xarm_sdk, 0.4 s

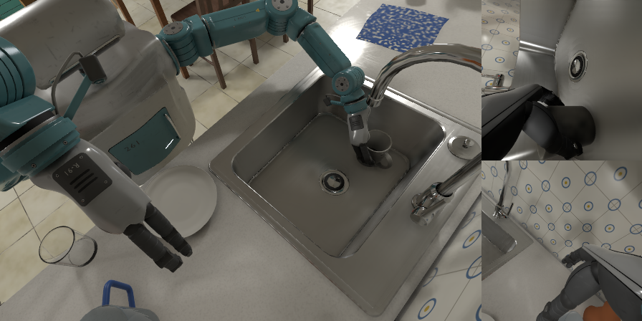R 560 -89 1206, 0 0 -100, 100 0 0, 96, tips 15 -12 123, 21 106 124, 4 106 125. L 639 464 792, 45 30 -84, -55 84 1, 72, tips 15 -2 124, 21 -87 125, 4 -90 125. Camera 744 -47 1520, -44 26 -86, 69 71 -14
right.set_servo_cartesian([560.3, -88.9, 1206.5, 180.0, 0.0, 90.1])
right.set_gripper_position(850)
right.move_thumb(15.0, -12.0, 123.1)
right.move_index(21.2, 105.6, 124.3)
right.move_middle(4.0, 106.3, 125.3)
left.set_servo_cartesian([639.3, 463.6, 791.9, 179.6, 33.0, -146.9])
left.set_gripper_position(638)
left.move_thumb(15.2, -1.8, 124.1)
left.move_index(21.1, -87.4, 125.3)
left.move_middle(4.3, -90.2, 125.3)

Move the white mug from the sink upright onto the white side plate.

right.set_servo_cartesian([560.2, -89.0, 1206.6, 180.0, 0.0, 90.1])
left.set_servo_cartesian([639.0, 462.6, 796.8, 179.6, 33.0, -146.9])
left.set_gripper_position(466)
left.move_thumb(17.7, -41.6, 119.2)
left.move_index(20.2, -64.5, 123.3)
left.move_middle(4.2, -76.5, 124.1)
